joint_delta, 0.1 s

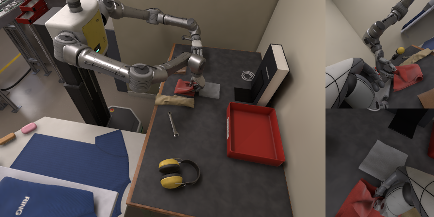R joints 78 30 -80 75 84 -69 69, 702 -16 962, -51 21 -83, 85 -3 -53, 0, tips 18 46 133, 25 59 135, 7 60 135, -11 55 131. L joints 45 49 -35 82 122 -54 -64, 705 175 1008, 13 -53 -84, -20 81 -55, 29, tips 15 -28 134, 24 -73 135, 7 -73 135, -11 -74 131. Torso joints 804. Base. Camera 689 -902 1820, -12 61 -78, 98 19 -1

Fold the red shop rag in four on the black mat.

R500498501494501500496500t501515494i498489496m499494497r500501500 L500500500500500500500501t500500500 B500500500
